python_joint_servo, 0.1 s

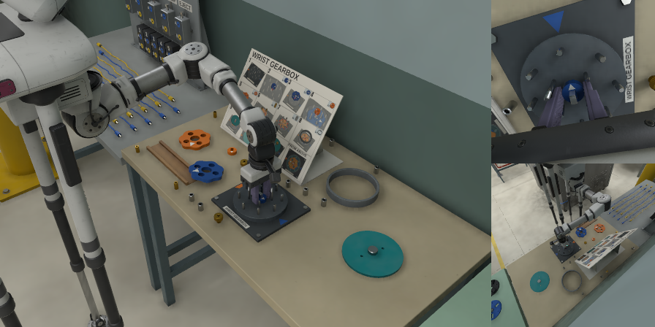R joints 1 102 98 103 80 79 -11, 554 -392 40, 0 0 -100, -100 2 0, 31. Torso joints 627. Base. Camera -139 -1209 998, 49 62 -62, 78 -63 -2
arm.servo_j([0.010, 1.772, 1.717, 1.799, 1.404, 1.386, -0.185])
arm.gripper.move(0.031)
torso.move(0.627)
base.move(0.000, 0.000, 0.000)

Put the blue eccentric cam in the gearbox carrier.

arm.servo_j([0.011, 1.772, 1.717, 1.799, 1.403, 1.385, -0.185])
arm.gripper.move(0.046)
